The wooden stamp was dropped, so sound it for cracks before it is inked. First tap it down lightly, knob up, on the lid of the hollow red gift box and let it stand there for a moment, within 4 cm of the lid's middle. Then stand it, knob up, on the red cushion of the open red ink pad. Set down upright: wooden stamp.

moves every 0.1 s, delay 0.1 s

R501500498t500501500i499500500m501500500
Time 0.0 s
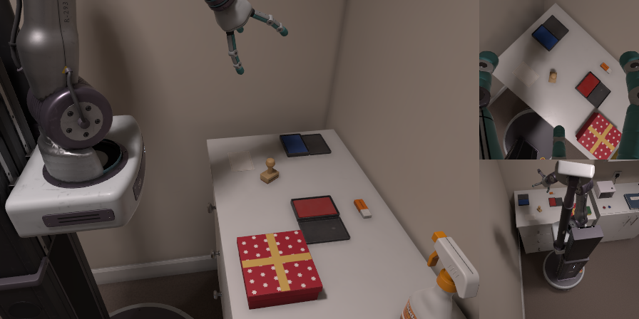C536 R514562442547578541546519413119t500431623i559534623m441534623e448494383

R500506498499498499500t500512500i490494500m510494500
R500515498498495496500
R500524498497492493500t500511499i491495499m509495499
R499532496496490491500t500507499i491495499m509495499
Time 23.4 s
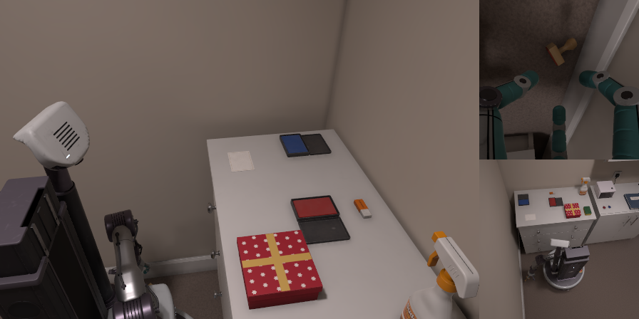C536 R400816475491597522510478597046t500470624i526515623m474515623e413707443

R500524499e500525500
R500523499e500525500
R500522500e500524500
R500520500e500521500
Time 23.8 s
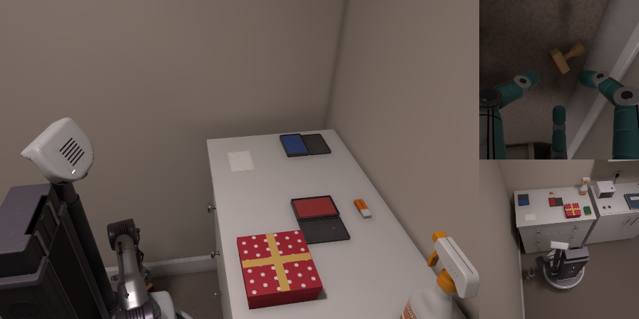C536 R400826475491597522510478597046t500470624i526515623m474515623e413717443

R500517500e500518500
R500513499e500515499
R500510500
R500506500e500508500
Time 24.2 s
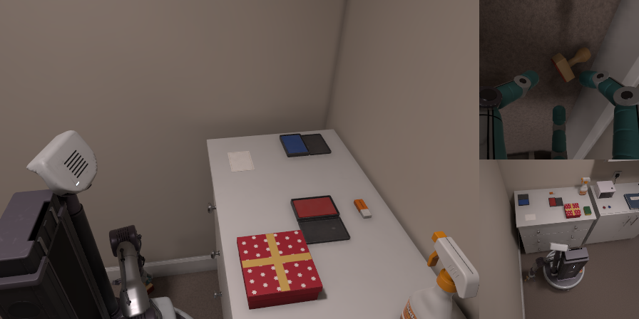C536 R399834475491597523510478597046t500470624i526515623m474515623e413725442

hold
hold
hold
hold
R499507505t500503500i498499500m503499500
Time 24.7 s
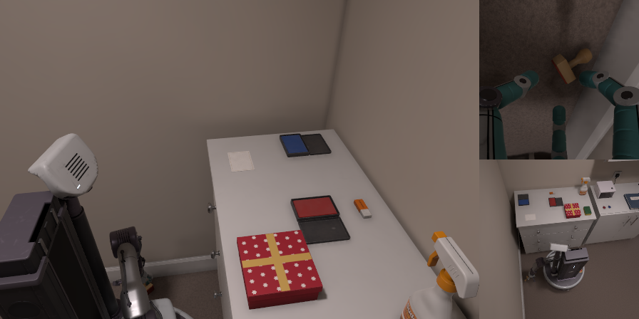C536 R399835475491597523510478597046t500470624i526515623m474515623e413726442

R497513512t500505499i495497499m504497499
R494519518t500503500i498499500m502499500
R493522521501501501500t500501500
R493524521
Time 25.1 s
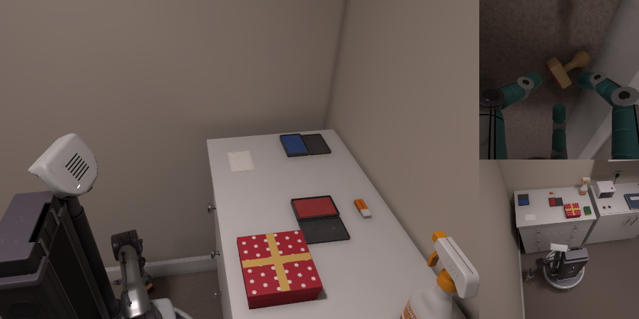C536 R398840480491597522510479597039t500474623i523513623m477513623e413733443

R493523521
R494520518502500501500
R495517514
R497513509
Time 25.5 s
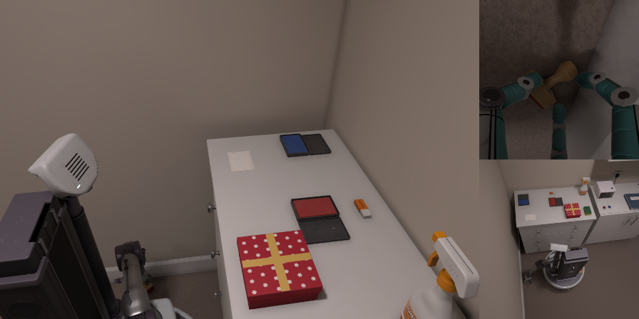C536 R395848487491597523511478597040t500474623i523513623m477513623e413747444

R498509506
R499505503
hold
hold
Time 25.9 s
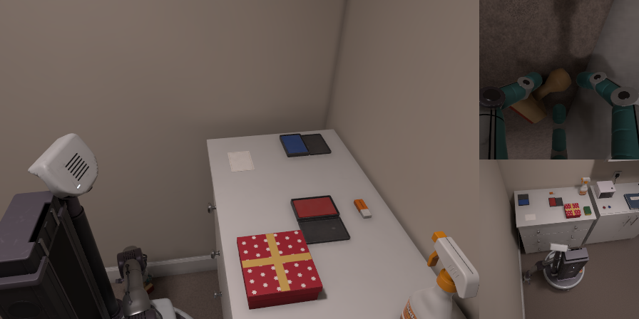C536 R394853491491597524511477597040t500474623i523513623m477513623e413754443

hold
hold
R500499500
R499499501
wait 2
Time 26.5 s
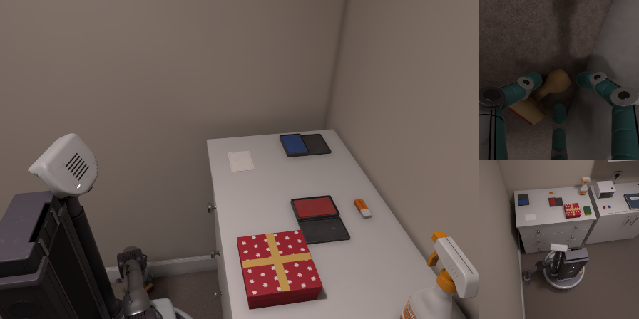C536 R394854491490597524511477597040t500474623i523513623m477513623e413754443

hold
R500501500
R500503501500501500500
R500505501
R500505501
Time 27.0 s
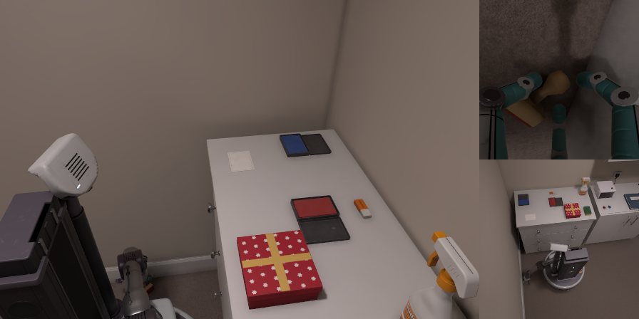C536 R393854492491597524511477597040t500474623i523513623m477513623e413756443

R500505501
R500505501
R500505500
R500504501
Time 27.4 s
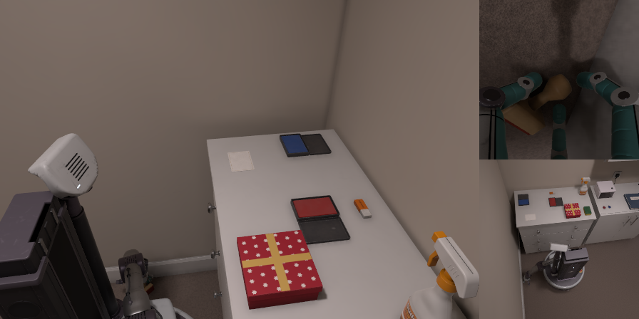C536 R393857492491597524512477597040t500474623i523513623m477513623e413759442

R500504500
R500504500
R500503500
R500499500t500499500
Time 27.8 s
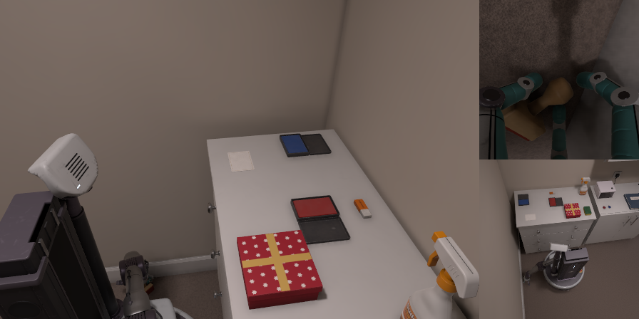C536 R393859492491597524512477597040t500474623i523513623m477513623e414762441

hold
hold
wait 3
Rt500505500i496497500m504498500
hold
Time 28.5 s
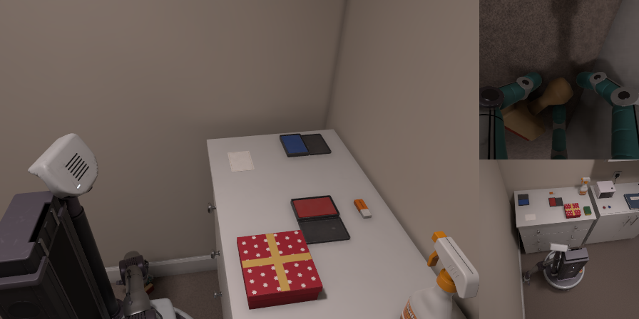C536 R393858492491597524512477597040t500473623i523513623m477513623e414762441

Rt500501500i498499500m501499500
Rt500504499i494496498m506497498
Rt500501500i499499500m502499500
R500500500t500504499i495497498m505497498
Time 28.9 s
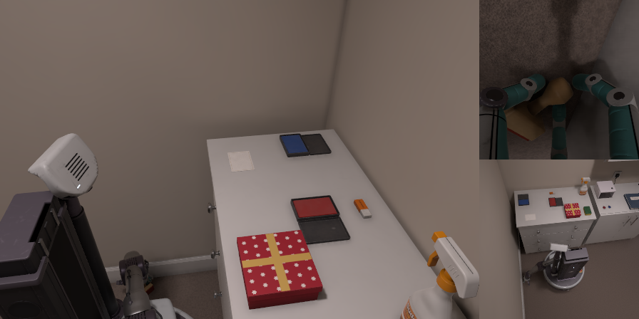C536 R393858492491597524512477597029t500478623i518510623m481511622e414762441

Rt500502501i498499501m501499501
R500500499t500504501i497498501m503498501
R500500499t500504501i497498501
Rt500505500i499500500m504498500
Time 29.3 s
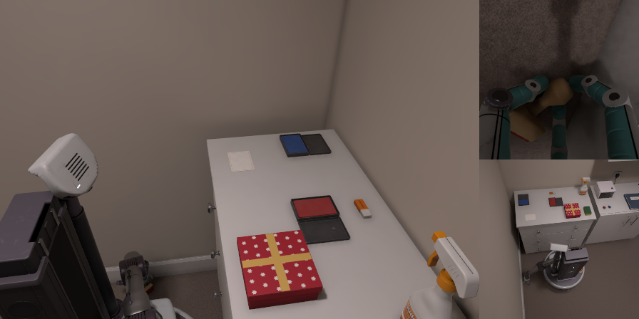C536 R393859492491597524512477597024t500481624i516509624m483510623e414762441

Rt500503498i496498498m503498498
Rt500507496i491495495m509495495
Rt500510495i486492493m513493493
hold
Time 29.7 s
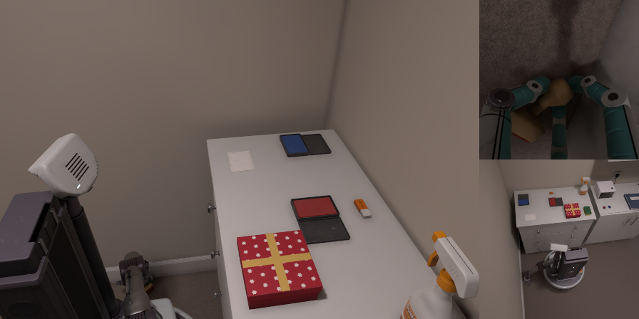C536 R393859492491597524512477597021t500483623i515509623m485509623e414762441

R500497499
R501494498
R501490498t500510496
R501486497
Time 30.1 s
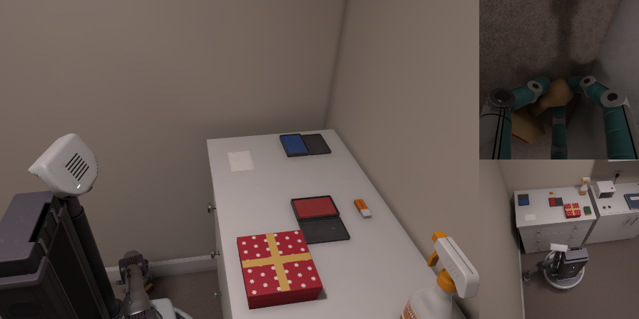C536 R393857492491597524512477597020t500483623i514508623m485509623e414761442

R501482496
R502480494t500510495i486492493m513493493
R502483495m514492493
R501490497t500511495
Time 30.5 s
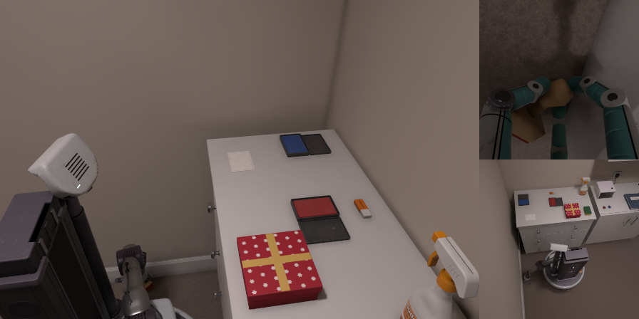C536 R394850490490596525512477596020t500483623i514508623m485509623e413751443

Ri486492492
R500499500
hold
R500496500501501501500
R501488499503502502500
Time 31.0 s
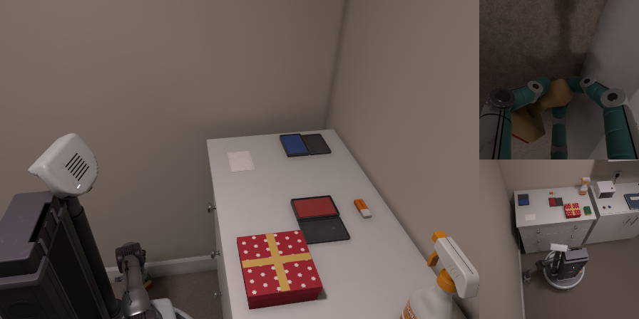C536 R394849490491597524512477597020t500483623i514508623m485509623e413748444

R501478498506503503500
R501469498509504504500
R501461498511505506500
R501454497513506507500
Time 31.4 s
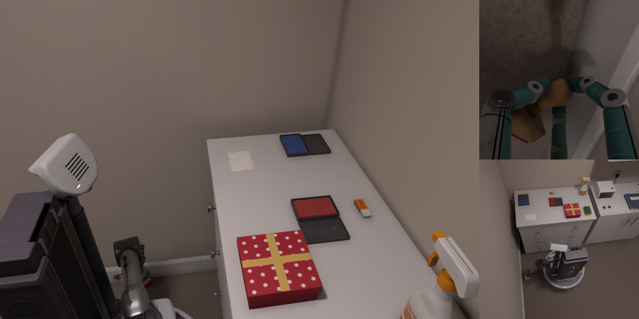C536 R394841490487594532517470594020t500483623i514508623m485509623e413738444

R501450496514506508500
R501448496514506509500
R501448496514506509500
R502448497514506510500
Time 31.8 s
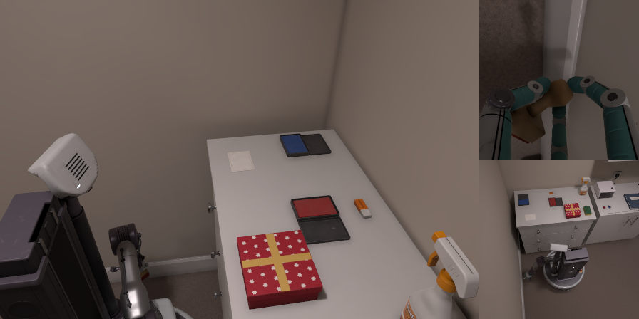C536 R395821489480584551529455585020t500483623i514508623m485509623e414719441

R502449497515506510500
R501449497515505511500
R501448497514505511500
R501448497514504511500
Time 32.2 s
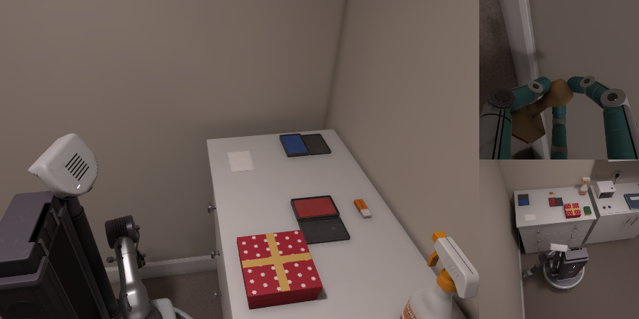C536 R395799488473568568543445571020t500483623i514508623m485509623e416705434

R501449497514504511500
R501449497514504512500
R501449498514504512500
R501448498514503512500
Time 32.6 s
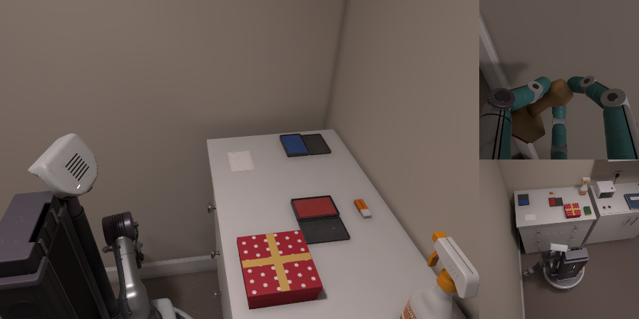C536 R395779487469551580555441559020t500483623i514508623m485509623e419693427

R502449498514503512500
R502449497514502512500
R501452497513502512500
R501456498512501511500
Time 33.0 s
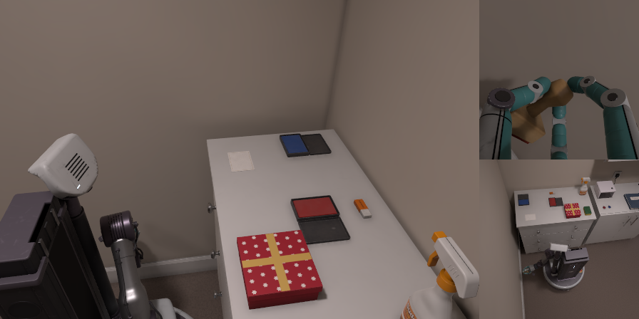C536 R396755486465526590569443544020t500483623i514508623m485509623e422685419

R501462498511501509500
R501467499509500508500
R501473499507500507500
R501480499506500505500
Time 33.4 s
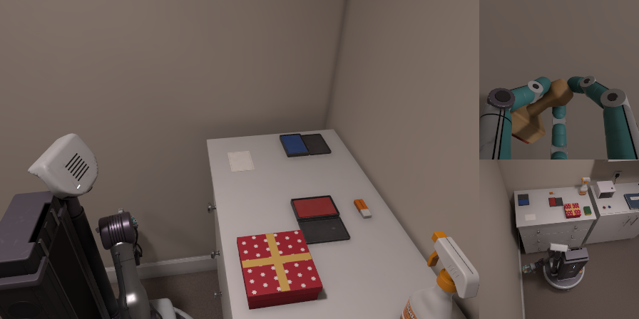C536 R396738486464507593578448535020t500483623i514508623m485509623e425680413

R501487499504500503500
hold
hold
hold
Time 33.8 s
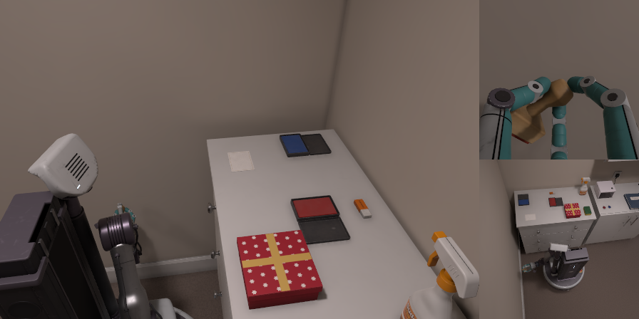C536 R396732485464501593580450532020t500483623i514508623m485509623e425679411

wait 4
R501499499
R501496499
R501493499e500494501
R501489500e499490503
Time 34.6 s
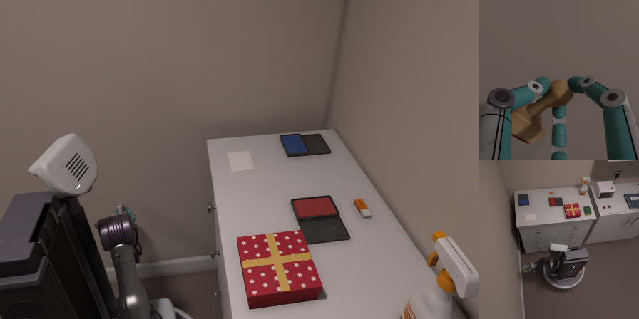C536 R396731485464500593580450532020t500483623i514508623m485509623e425679411

R500486500e499487504
R500483500e499485502
R501480499e499481501
R501477499e500478500
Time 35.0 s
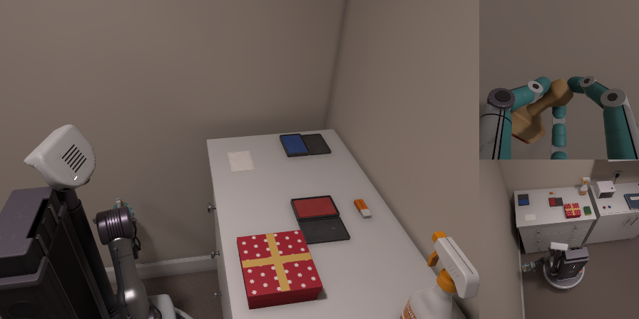C536 R396726485464500593580450532020t500483623i514508623m485509623e425673411

R501473499e501476498
R500470500e501475496
R500472500e501476498
R501476499e500477500
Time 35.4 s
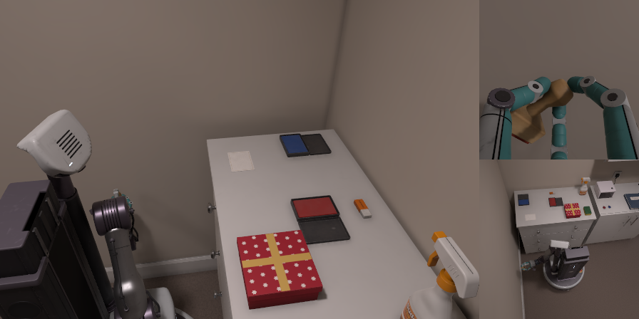C536 R396715485464500593580450532020t500483623i514508623m485509623e426663410

R501477499e500479502
R501477499e499479502
R501476500e500478501
R501478500i486493493m515492492e499479502
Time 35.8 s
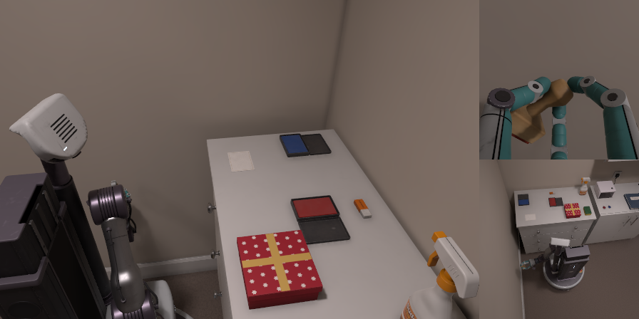C536 R396704485464500593580450532020t500483623i514508623m485509623e426653410

R500477499e499479501
R500477499e500478501
R501475499e500478500
R501477500e500478502
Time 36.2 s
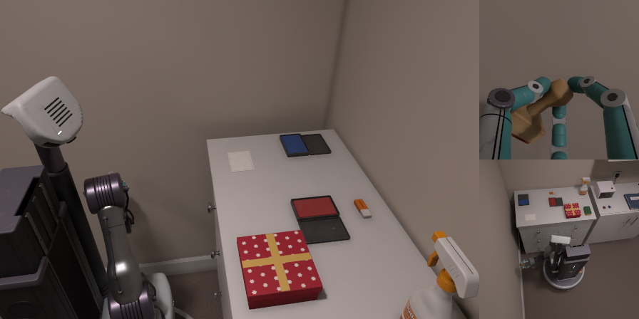C536 R396696485464500593580450532020t500483623i514508623m485509623e426643410

R501477500e500478502
R501476499e500478501
R501476499e500478501
R501476499i485493493m515492492e500478501
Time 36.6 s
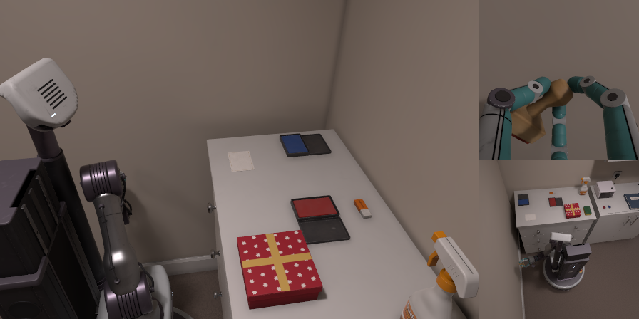C536 R396685485464500593580450532020t500483623i514508623m485509623e426634410

R501476500i485493493m515492492e500478501
R501477499i485493492m515492492e499479501
R500477499i485493492m515493492e500479501
R500478499i485493492m515493492e499479502
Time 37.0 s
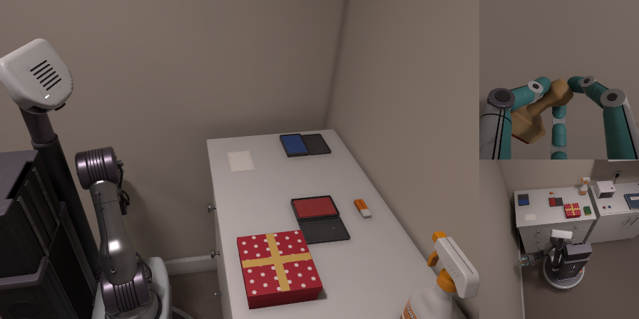C536 R396676485464500593581450532020t500483623i514508623m485509623e426624410

R501477499i485493492m515493492e499479502
R501477499i485493492m515493492e500478502
R501475500i485493492m515493492e500477500
R501476500i485493492m515493492e500478501
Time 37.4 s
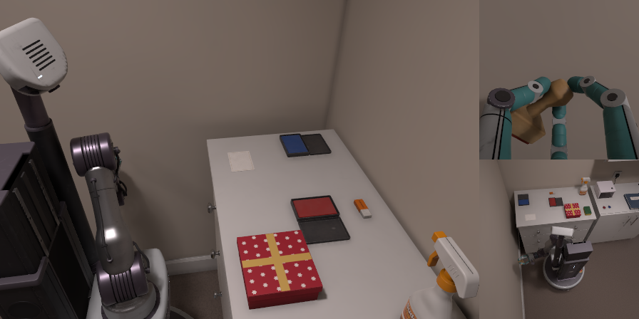C536 R396666485464500593580450532020t500483623i514508623m485509622e426615410

R501476499i485493492m515493492e500478500
R501477499i485493492m515493492e500479501
R501477499i485493492m515493492e500479501
R501478499i485493492m515493492e499479502
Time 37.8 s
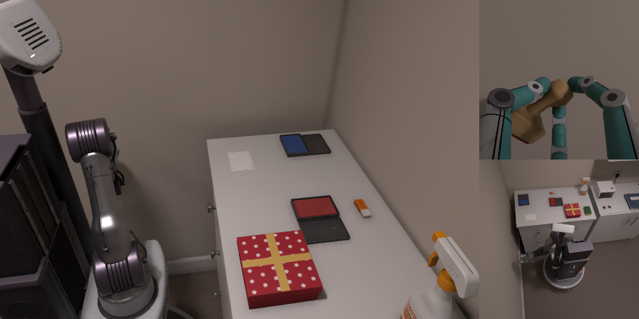C536 R396656485464500593580450532020t500483623i514508623m485509622e426605410

R501478499i485493492m515493492e499479502
R501477499i485493492m515493492e500479501
R501477499i485493492m515493492e500479501
R501478499i485493492m515493492e499479502
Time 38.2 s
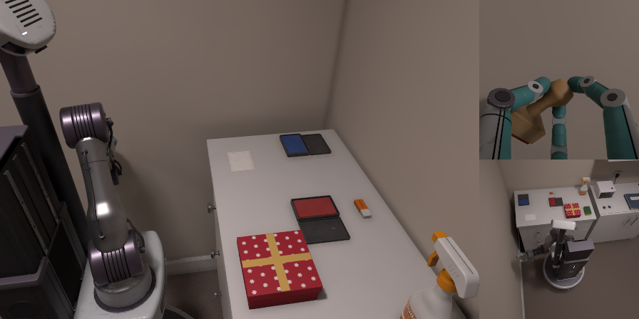C536 R396647485464500593580450532020t500483623i514508623m485509622e426596410

R501480500i485493492m515493492e498480505
R501483500i485493492m515493492e498483506
R501487499i485493492m515493492e498487504
R501490499i485493492m515493492e499492502
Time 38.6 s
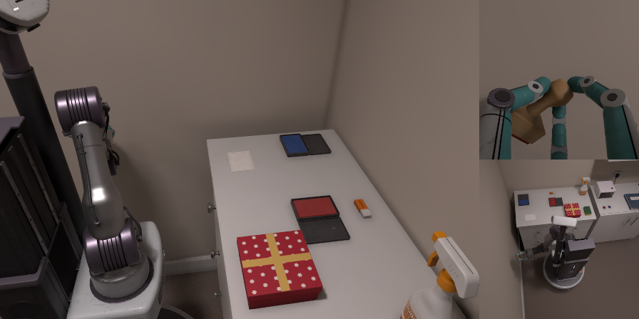C536 R396640486464500593580450532020t500483623i514508623m485509622e425587411

R501494499i485493492m515493492
Ri485493492m515493492
Ri485493492m515493492
Ri485493492m515493492
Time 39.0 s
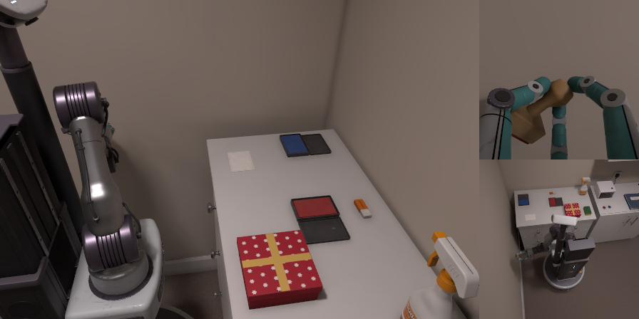C536 R396638485464501593580450532020t500483623i514508623m485509622e425585411

Ri485493492m515493492
Ri485493492m515493492
R504499500501501500500i485493492m515493492
R511499503501503501500i485493492m515493492
R520499505500505501500i485493492m515493492
R529499508500507500500i485493492m515493492
